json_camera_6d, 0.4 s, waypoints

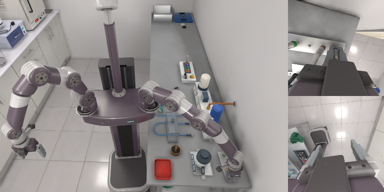R -572 306 994, 1 70 71, -100 6 -4, 94. L 529 473 1155, 22 68 70, 0 71 -70, 19. Base. Camera 1197, -1 -71 -71
{"right": {"position": [-0.572, 0.306, 0.994], "rotation": [0.068, 0.708, -0.703, -0.998, 0.055, -0.041], "gripper": 0.094}, "left": {"position": [0.529, 0.473, 1.155], "rotation": [0.976, -0.150, -0.158, -0.004, 0.713, -0.701], "gripper": 0.019}, "base": [0.000, 0.000, 0.000]}

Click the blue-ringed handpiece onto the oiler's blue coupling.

{"right": {"position": [-0.571, 0.306, 0.994], "rotation": [0.068, 0.708, -0.703, -0.998, 0.055, -0.041], "gripper": 0.094}, "left": {"position": [0.529, 0.438, 1.120], "rotation": [0.976, -0.149, -0.158, -0.004, 0.713, -0.701], "gripper": 0.000}, "base": [0.000, 0.000, 0.000]}
